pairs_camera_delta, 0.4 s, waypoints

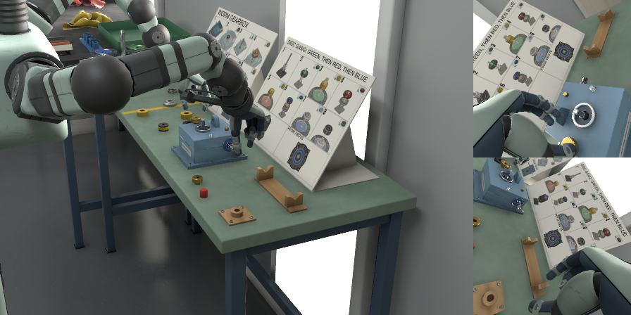R 16 -24 1307, -1 91 41, 52 -35 78, 20, tips 13 16 105, 13 62 105, 5 37 62, -9 34 55. L -107 -135 1649, 0 91 41, -100 -2 3, 36, tips 13 -15 104, 20 -64 105, 5 -64 105, -9 -34 56. Base. Camera 695, 1 -91 -42

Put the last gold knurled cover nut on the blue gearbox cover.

R: position x=+1 y=+1 z=-1 grip=-1 thumb thumb_x=+0 thumb_y=+0 thumb_z=+0 index index_x=+0 index_y=+0 index_z=+0 middle middle_x=+0 middle_y=+0 middle_z=+0 ring ring_x=+0 ring_y=+0 ring_z=-1 | L: position x=+11 y=+60 z=-121 rotation rx=+0.3 ry=+2.8 rz=+1.9 grip=+1 thumb thumb_x=+0 thumb_y=+1 thumb_z=+0 index index_x=+0 index_y=+0 index_z=+0 middle middle_x=+0 middle_y=+0 middle_z=+0 ring ring_x=+0 ring_y=+0 ring_z=+0 | base forward=+0 left=+0 turn_left=+0.0
